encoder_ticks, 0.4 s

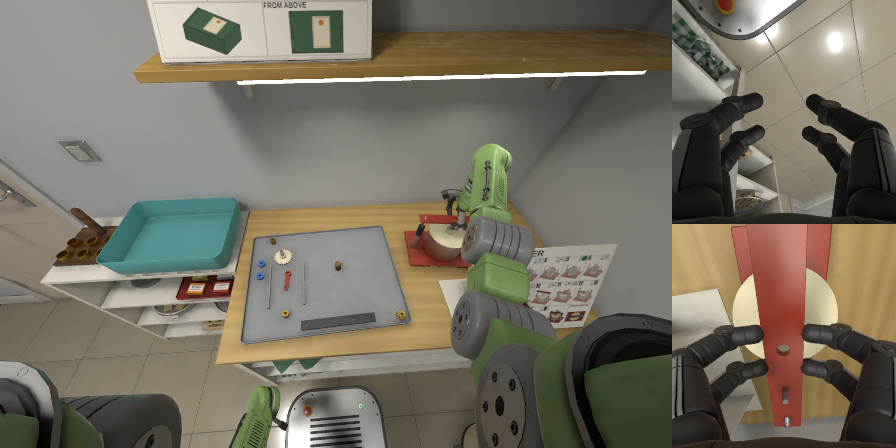R joints 26 46 31 18 39 -117 21, 617 -467 1045, -1 0 -100, 99 -13 -1, 31, tips 19 -24 130, 18 23 129, -18 23 130, -18 -23 130. L joints -2 -18 -12 72 146 58 147, 130 255 606, -9 24 -97, -83 51 21, 40, tips 18 28 147, 18 -28 147, -18 -28 147, -18 28 147. Torso joints 837. Base. Camera 109 -7 1679, 64 -4 -77, -7 -100 0
2349,2573,2406,2248,2493,713,2283,31,19,-24,130,18,23,129,-18,23,130,-18,-23,130,2025,1845,1909,2867,3715,2704,3720,40,18,28,147,18,-28,147,-18,-28,147,-18,28,147,837,0,0,2048

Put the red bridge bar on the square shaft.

2349,2573,2401,2248,2490,718,2281,16,19,-17,127,18,12,125,-18,12,125,-18,-12,125,2027,1845,1909,2867,3715,2703,3719,40,18,28,147,18,-28,147,-18,-28,147,-18,28,147,837,0,0,2048
